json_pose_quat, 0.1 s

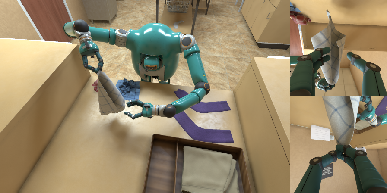R 532 -184 419, 69 49 -53, -58 82 0, 0, tips 0 0 142, 12 1 144, -12 1 144. L 554 -55 172, 4 -99 -11, 100 4 1, 41, tips 0 30 146, 12 -28 147, -12 -29 147. Base. Camera 1015 179 878, -62 -17 -77, -21 98 -5
{"right": {"position": [0.532, -0.184, 0.419], "rotation": [0.462, -0.264, 0.833, 0.149], "gripper": 0.000, "thumb": [0.000, 0.000, 0.142], "index": [0.012, 0.001, 0.144], "middle": [-0.012, 0.001, 0.144]}, "left": {"position": [0.554, -0.055, 0.172], "rotation": [0.483, 0.520, 0.535, -0.458], "gripper": 0.041, "thumb": [0.000, 0.030, 0.146], "index": [0.012, -0.028, 0.147], "middle": [-0.012, -0.029, 0.147]}, "base": [0.000, 0.000, 0.000]}

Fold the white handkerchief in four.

{"right": {"position": [0.531, -0.184, 0.419], "thumb": [0.000, 0.014, 0.133], "index": [0.012, -0.011, 0.138], "middle": [-0.012, -0.010, 0.138]}}
